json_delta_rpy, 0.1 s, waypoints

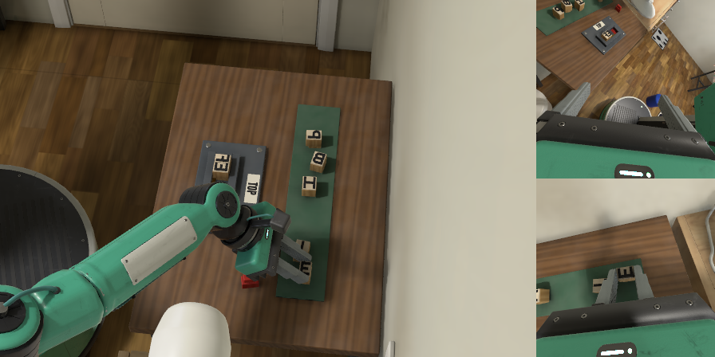R 646 -492 53, 63 -26 -73, -38 -92 0, 27. L 524 55 241, -18 -75 -63, -92 -9 38, 110. Base. Camera 425 -1118 1340, 14 52 -84, 97 -25 1

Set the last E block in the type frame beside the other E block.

{"right": {"position": {"x": -1.6, "y": 3.4, "z": 14.7}, "rotation": {"roll": -0.1, "pitch": -0.6, "yaw": 0.6}, "grip": 0.00}, "left": {"position": {"x": -0.3, "y": 1.3, "z": 0.1}, "rotation": {"roll": -0.1, "pitch": -0.1, "yaw": 0.0}}, "base": {"forward": -0.3, "left": -0.2, "turn_left": 0.0}}
